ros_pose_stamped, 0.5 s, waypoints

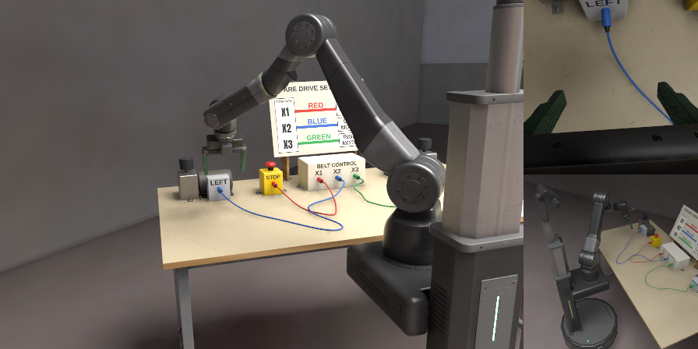R 589 367 155, 35 0 -94, -2 -100 0, 110. Base. Camera -822 598 509, 94 -24 -26, -25 -97 -3
pose: {position: {x: 0.5890, y: 0.3668, z: 0.1552}, orientation: {x: -0.984, y: 0.008, z: -0.177, w: 0.001}}
gripper: {position: 0.1100}
base: {forward: 0.0000, left: 0.0000, turn_left: 0.000}

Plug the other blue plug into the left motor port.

pose: {position: {x: 0.5878, y: 0.3669, z: 0.1555}, orientation: {x: -0.984, y: 0.008, z: -0.176, w: 0.000}}
base: {forward: 0.0001, left: 0.0000, turn_left: 0.000}
